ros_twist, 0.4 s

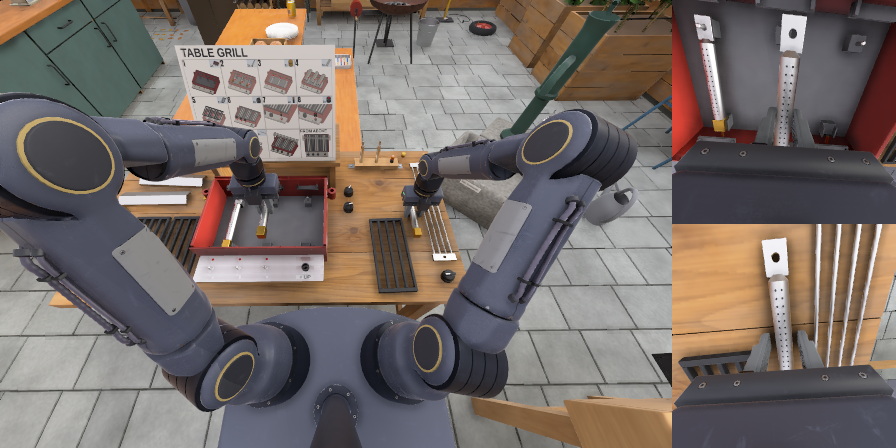R 496 -273 834, 0 0 -100, -1 -100 0, 36. L 437 192 953, -1 -1 -100, -1 -100 1, 20. Base. Camera 42 -1 1504, 53 -1 -85, -2 -100 0

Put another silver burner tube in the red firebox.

right_twist: {linear: {x: 0.000, y: 0.000, z: 0.000}, angular: {x: 0.00, y: 0.00, z: 0.00}}
right_gripper: {position: 0.036}
left_twist: {linear: {x: 0.009, y: 0.022, z: -0.021}, angular: {x: 0.00, y: 0.00, z: 0.00}}
left_gripper: {position: 0.000}
cmd_vel: {linear: {x: 0.000, y: 0.000}, angular: {z: 0.000}}
